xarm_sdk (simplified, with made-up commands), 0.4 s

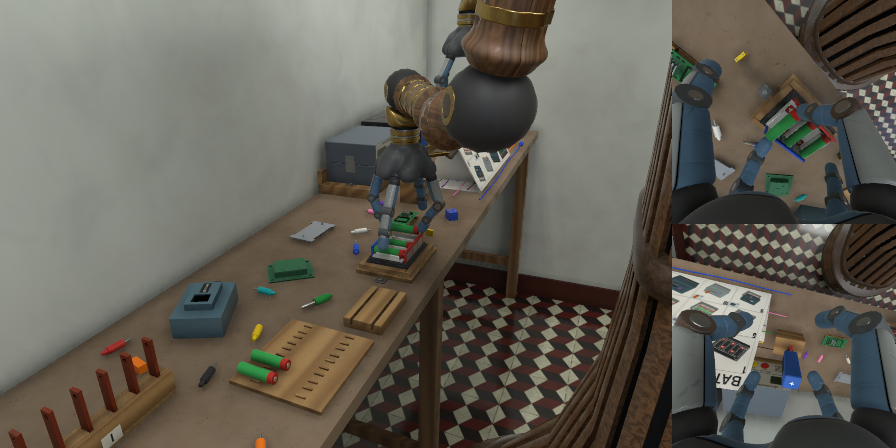R 399 -549 278, 0 0 -100, 53 85 0, 121, tips 0 -70 179, 70 0 179, 0 70 179, -70 0 179. L 414 -150 77, 0 0 -100, -100 0 0, 59, tips 0 39 179, 116 0 177, 0 -40 179, -119 0 176. Base. Camera 34 820 513, 46 -80 -39, -88 -47 -5
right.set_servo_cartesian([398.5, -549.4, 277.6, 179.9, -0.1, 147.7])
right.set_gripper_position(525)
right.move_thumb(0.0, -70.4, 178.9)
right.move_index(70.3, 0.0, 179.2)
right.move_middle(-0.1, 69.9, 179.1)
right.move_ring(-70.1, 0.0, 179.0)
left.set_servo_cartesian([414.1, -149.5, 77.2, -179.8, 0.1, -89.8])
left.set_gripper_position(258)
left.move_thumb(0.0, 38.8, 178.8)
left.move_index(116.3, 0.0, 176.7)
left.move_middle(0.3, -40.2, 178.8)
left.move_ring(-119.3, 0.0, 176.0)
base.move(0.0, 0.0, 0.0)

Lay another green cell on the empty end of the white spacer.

right.set_servo_cartesian([398.5, -549.4, 277.5, 179.9, -0.1, 147.7])
right.set_gripper_position(527)
right.move_thumb(0.0, -70.9, 178.4)
right.move_index(70.2, 0.0, 179.3)
right.move_middle(-0.1, 70.2, 179.1)
right.move_ring(-69.8, 0.0, 178.6)
left.set_servo_cartesian([414.1, -150.2, 72.4, -179.8, 0.1, -89.8])
left.set_gripper_position(253)
left.move_thumb(0.0, 39.9, 178.9)
left.move_index(116.9, 0.0, 176.8)
left.move_middle(0.2, -41.1, 178.7)
left.move_ring(-119.8, 0.0, 176.2)
base.move(0.1, -0.1, 0.0)
